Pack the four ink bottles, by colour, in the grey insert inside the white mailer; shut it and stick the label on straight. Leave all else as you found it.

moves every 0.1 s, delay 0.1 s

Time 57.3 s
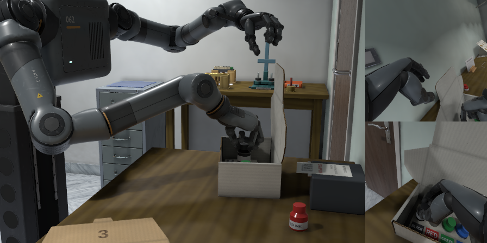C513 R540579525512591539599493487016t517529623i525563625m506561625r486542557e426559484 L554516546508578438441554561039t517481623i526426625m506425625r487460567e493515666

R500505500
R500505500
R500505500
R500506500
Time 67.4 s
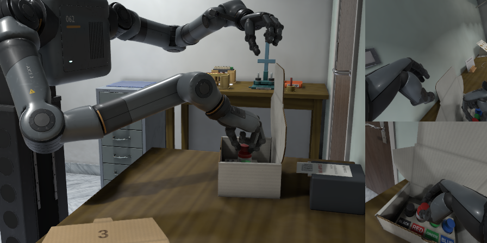C513 R539577515512591539599493487016t518529623i525563624m506561624r486543556e423556478 L554516546508578438441554560039t517481623i526426625m506425625r487460567e493515666

R500505497
R500505498
R500505499
R500505500
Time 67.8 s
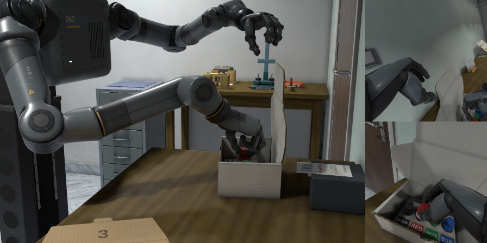C513 R539579514511591539599493487016t518529623i525563624m506561624r486543556e423556478 L554516546508578438441554561039t517481623i526426625m506425625r487460567e493515666

R500506500
R500506500
R499505500
R499505500
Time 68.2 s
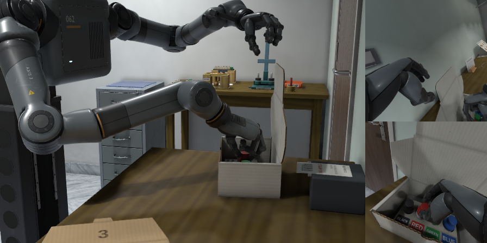C513 R539582514511591539599493487016t518529623i525563624m506561624r486543556e423556478 L554516546508578438441554561039t517481623i526426625m506425625r487460567e493515666

R500505500
R500505500t501514496m500495498e500499498
R500505500
hold
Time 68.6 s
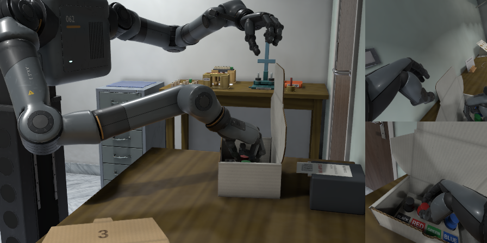C513 R539584514511591539599493487016t517529623i525563624m506561624r486543556e422557478 L554516546508578438441554560039t517481623i526426625m506425625r487460567e493515666

hold
R500500500
hold
hold
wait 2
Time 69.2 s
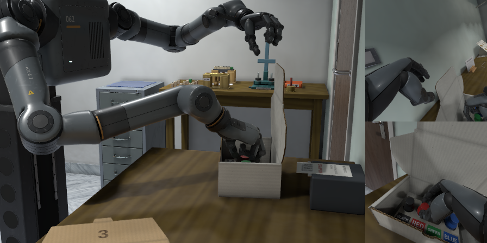C513 R539584514511591539599493487016t517529623i525563624m506561624r486543556e422556478 L554516546508578438441554560039t517481623i526426625m506425625r487460567e493515666

hold
Rt500508498i500496499m500497499
R500501500t500501500i500499500m500499500
Rt500499500i500501500m500501500
Rt500499500i500501500m500502500
Rt500498500i500502500m500503500
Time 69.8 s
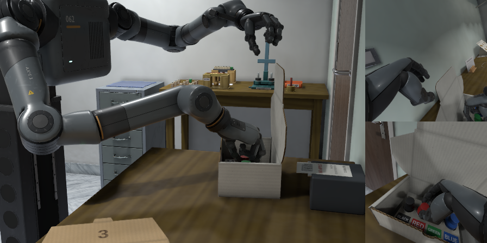C513 R539584514512591539599493487019t517527623i525564625m506562624r486543556e422556478 L554516546508578438441554560039t517481623i526426625m506425625r487460567e493515666

R500498499t500498500i500503500m500503500 L500500499m500501500
R500490499t500496500i500505500m500506500r500499503 L500501493501496501500
R499480500t500497500r500499505 L500502486501492501500t500498500i500502500m500502500
R495470500t500499500r500499505 L499502477502488502500t500495500i500503500
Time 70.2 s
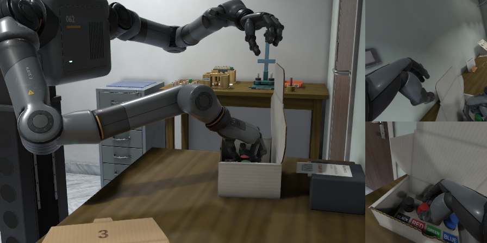C513 R539583514511591539599493487025t517525623i525567625m506566624r487542557e422556478 L554516545509579439439553559039t517481623i526426625m506426625r487460567e494516665

R490462500500500499500t500499500i500502500m500502500r500499506 L500502471502484502500t500498500m500502500
R484459495500500494500i500501500r500499505 L500501467502482502500t500497500i500502500m500502500
R478461488499500488500i500501500m500501500r500499504 L499502467503482502500t501493499i500504499m500504499r500500498
R475472484499500485500 L499502467503482502500t500499500i500501500m500501500r500500501
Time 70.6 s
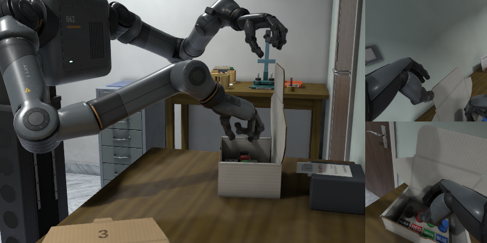C513 R535567513515591539599489487031t517523623i526570625m506570624r487540564e420555474 L555517534519581444426549546033t517478623i526429625m506428624r487460567e500528650

R476487483499499483500r500500501 L499502467502482502500t500502500i500499500r500500501
R477508483499499482500 L500502467502482502500r500500501
R479522483500500483500 L500502470502483502500
R482525486500500486500 L500501476502486501500
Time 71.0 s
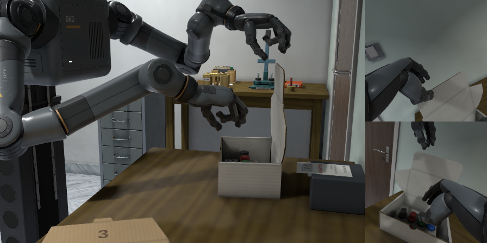C513 R525561506537585537593464488031t517523623i526571625m506571624r487540566e401558473 L555518520530584454414545525031t517477623i526429625m506429624r487460567e507531628

R487520490499500490500 L500501483502490501500
R493512496500500495500 L500500492501495501500
hold
R500501501500500500500
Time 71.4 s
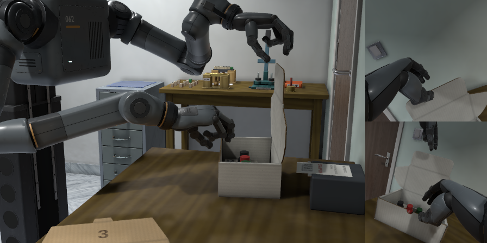C513 R520569501550578536586450488031t517523623i526571625m506571624r487540566e387560476 L555518512535585461410542512032t517477623i526429625m506429624r487460567e509530614

hold
R500502500i500499500 L500502500
R501509499t500501500m500499500 L501509500t500496500i500502500m500502500r500500499e499501504
R502516498t500502500i500497500m500497500 L503517500t500498500r500500499e498504506
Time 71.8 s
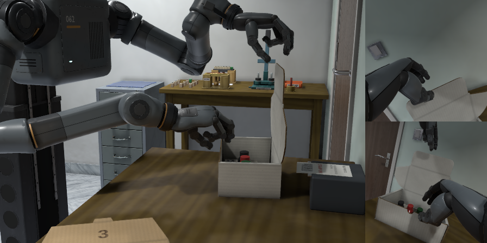C513 R520570502550578536586450489031t517523623i526571625m506571624r487540566e387560476 L555519513535585461410542512032t517477623i526429625m506429624r487460567e509530614

R503518499t500504500m500498500 L503519501t500496500e497506505
R502516499t501510498i500495499m500496499r500500498 L502517501t501489498i500505499m500505499r500500498
R501513500t500503500i500497500m500497500r500500501 L502515500t500497500i500504500m500504500r500500501
R501512500t500504499i500497499m500497499r500501500 L501512500t500495499i500503499m500503499r500500501
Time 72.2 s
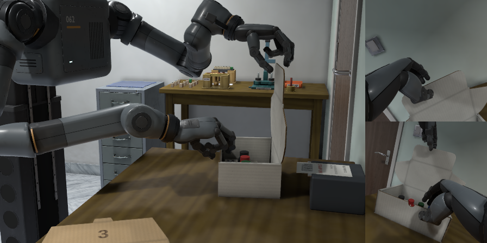C513 R521577501550578536586450489023t517528623i525567625m506568624r487540566e387561477 L556526513535585461410542512023t517472623i525432624m506432624r487460566e508533617

R501507500t501511497i499493498m500494498r500500498 L500507500t499503501i500500501m500500501
Rt500498500i500500501m500500501r500500501 Lt500497500i500502500m500502500
Rt500505499i500497500m500497500r500500499 Lt501489497i500506499m500506498r500500497
Rt499494502i500502501m500501501r500500501 Lt500499500i500503500m500503500r500500501
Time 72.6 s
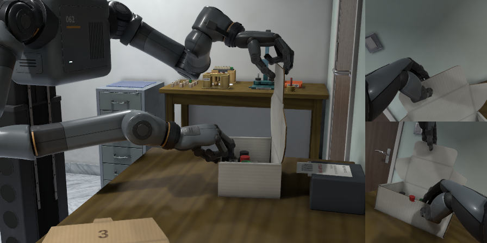C513 R521580501550579536586450489011t518535621i525562624m506563623r487540565e387561478 L556529513535585461410542512018t517469623i525435625m506435624r487460566e507534617

Rt499499502i500496501m500496501r500500501 Lt499500501i500503501m500503501r500500501
Rt499500502i500497501 Li500502501m500502501
Rt500503501i499494500m500495500 Lt500499501i500505500m500504500
Rt500505500i499493499m500494500 Lt500497500i499506499m500505500
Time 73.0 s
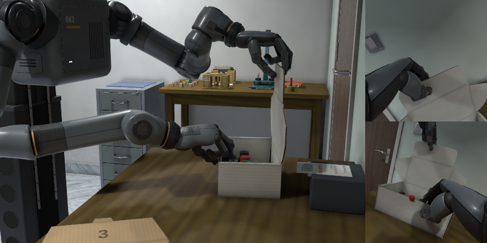C513 R521580501550579536586450489012t517532624i525560625m506561625r487540567e387561478 L556529513535585461410542512010t517466623i525439625m506440624r487460567e507534617

Rt500506500i499493500m500494500 Lt500496500i499506500m500504500
Rt500506500i500499500m500494500 Lt500496500i500505500m500505500
Rt501506498i500496498m500498498 Lt501500500i500501500m500503500
Rt502515494i499491495m500495496r500500497 Lt501491497i500505498m500503498r500500499
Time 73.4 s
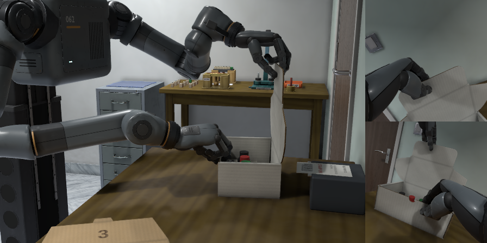C513 R521580501550578536586450489003t517536625i524556626m506554625r487540567e387561478 L556529513535585461410542512002t517464624i524444625m506445624r487460567e507534617

Rt503523490i499486494m500491494 Lt502481492i499510495m500507495r500500497
Rt503524489i499485494r500500497 Lt503475489i499513494m500509494
Rm500490495r500500497 Lt503477490r500500497
Rt503522490r500500497 Li499513495r500500497
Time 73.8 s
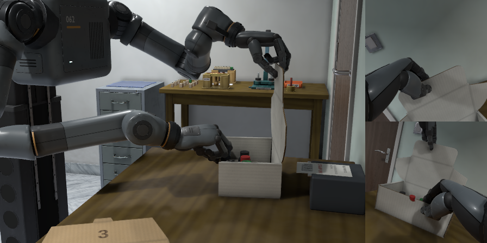C513 R521580501550579536586451488000t517539623i524556625m506553623r487540564e387561478 L556529513535585461410542512000t517461622i524445624m506447623r487460564e507534617

Ri499484493r500500497 Lr500500497
Rm500491495r500500497 Lr500500497
hold
Ri499485494r500501497 Li499513494m500509495r500499497
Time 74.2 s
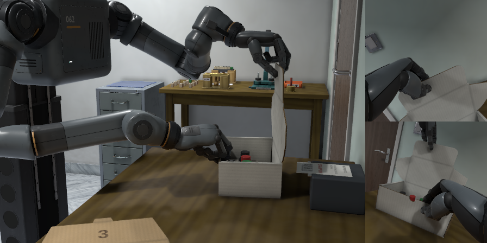C513 R521580501550579536586451489000t517539623i524555625m506552623r487540559e387561478 L556529513535585461410542512000t517461622i524445625m506447623r487460560e507534617

hold
hold
Rr500501499 Lr500499499
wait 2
R499499504500501500500 L500500503500501500500
R499499509500502500500 L500500506500502500500
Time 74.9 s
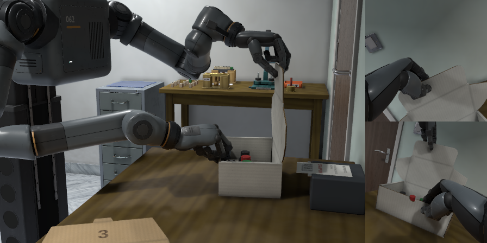C513 R521580501550579536586451488000t517539623i524555625m506552623r486542557e387561478 L556529513535585461410542512000t517461622i524445624m506447623r487458557e507534617

R498499515500504499500 L501500510500504500500
R498499520500505499500 L501500514500505500500
R498499524499506500500 L500500517500506499500
R498498526499506500500i499484493m500492496r500501500 L500499518500506499500
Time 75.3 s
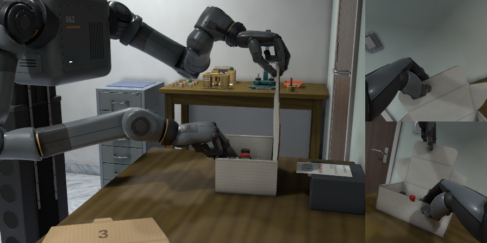C513 R521580508552579533585451483000t517539623i524555625m506552623r486542557e387566488 L557529517532585459411542518000t517461622i524445624m506447623r487458557e506534623

R498498527500507499500 L500500518500507500500
R499499525500507499500e497506541 L501500516500507500500e496495524
R499499522500505500500e498502526 L500500514500505500500
R499499518500504500500e499501517 L500499512500504500500
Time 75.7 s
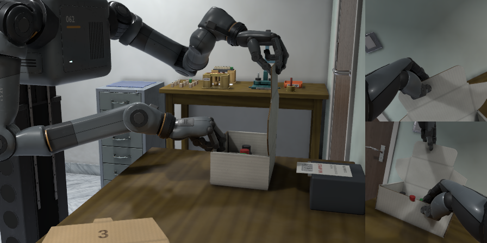C513 R520580519555579527583451474000t517539623i524555625m506552623r486543557e386571508 L557529525528585456414543527000t517461622i524445624m506447623r487458557e504533633

R499499512500503499500e499500511 L500500508500504500500
R499499508500502499500e499500506 L500500505
hold
R500500501
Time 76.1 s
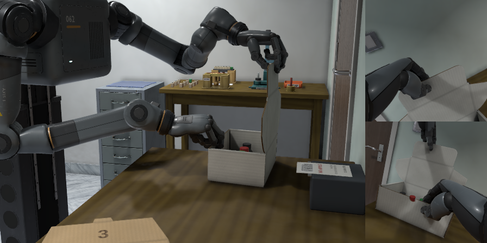C513 R520580524556579525582450471000t517539623i524555625m506552623r486543557e386571514 L557529528526585455415542530000t517461622i524446624m506447623r487458557e503532639

hold
hold
R499500500 L498500501499500496500
R499501501e499500494 L495501501497501492500i499514494m500508496r500499499
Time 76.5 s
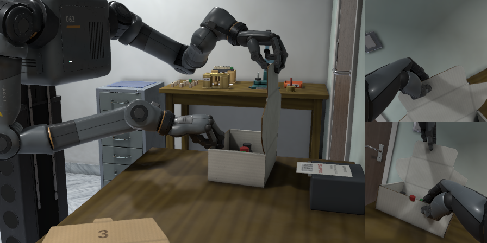C513 R521580524556579525582451471000t517539623i524555625m506552623r486543557e386571514 L557529528527585455415543530000t517461622i524446624m506447623r487458557e503532639

L492502502496501489500
R499500500 L490502502495500486500
L489503502494500484500
L489505503494501483500
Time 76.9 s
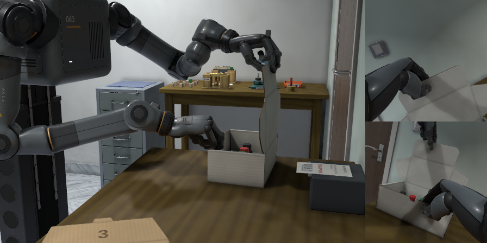C513 R520581524556579525582450471000t517539623i524555625m506552623r486543557e386571512 L554530529541576449424559527000t517461622i524445624m506447623r486457556e498538642

Rt502522491i499483493m500493497 L489506503494501482500
L488508504494500482500e471525505
L487512504494500483500e467525504
L486517505495500485500t501484494i499512495m500506497e464526502
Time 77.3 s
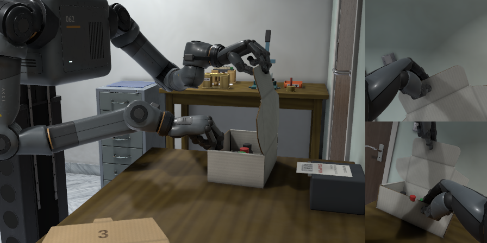C513 R520581524556579525582450471000t517539623i524555625m506552624r486543557e386571512 L549531530558558443443579521000t517460622i524444625m506447623r486457556e487548645

L487523504496500489500t500495499i500505499m500502499e466522501
L490527503498500493500t500502501i500501500m500501500e473516501
L495527501t500504501i500500499m500501499e482509502
L499522500500501502500t500503500i500502499m500504498e489505502
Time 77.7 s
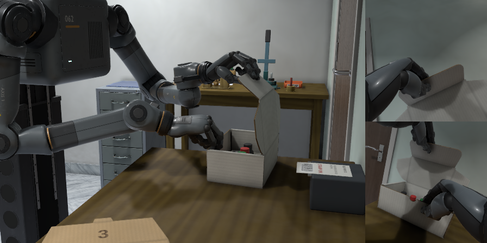C513 R520580524557579525582450471000t517539623i524555625m506552624r486543557e386571512 L543538532567545440455588517000t517459622i524442626m506442625r486457556e474557646

R501500499 L500517500500501503500t500502500i500501499m500503498e494502501
L499515501501500503500t500503500i500498500m500501498
L500515501501500504500t500509501i501492500m500495499r500501502
L502517500501500505500t500506501i501494500m500499499r500501505
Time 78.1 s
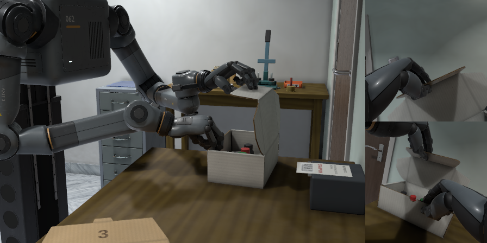C513 R520581524557579525582450471000t517539623i524555625m506552624r486543557e386571512 L542544533565547440453587518007t517463623i525441625m506439625r486457556e470558647

L503518500502500505500t500509501i501493500m500495499r500503506
L502517500502500505500t500505500r500502507
R500500500 L502513500501500504500t500504500m500501498r500501505
Lm500505498r500500504
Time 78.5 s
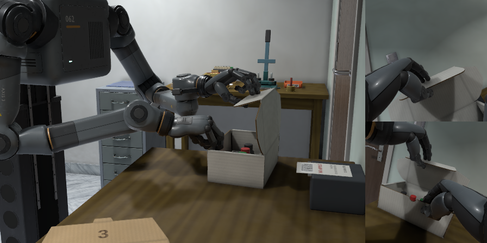C513 R520580524557579525582450471000t517539623i524555625m506552624r486543557e386571512 L542549533562552441449584519026t517472623i525433625m506427625r487460564e469558647

Lm500507498
Lt500495500i500502500m500503499
Lt501492499i500504499m500504499r500500498
Rt502517493i499487494m500496498 L501503500i500503499
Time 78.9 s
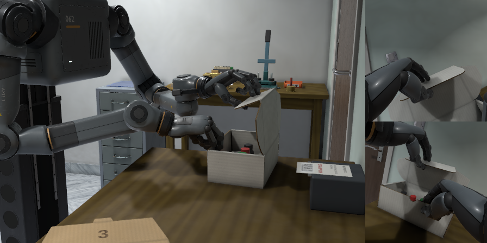C513 R520581524557579525582450471000t517539623i524555625m506552624r486543557e386571512 L542550532562552441449583519026t517472624i525434625m506425625r487460566e469558647

R500499500t500506498i500495498m500499499e500500495 L498496501t500498499i500500499r500500499
R501498500t500499500i500501500m500501500e501500492 L494489503t500505500i500496500m500505499r500500501
Rt500499500i500501500m500501500e502500492 L490483507t499511501i501493501m500503500r500500502
Re501500493 L486478511i501493501
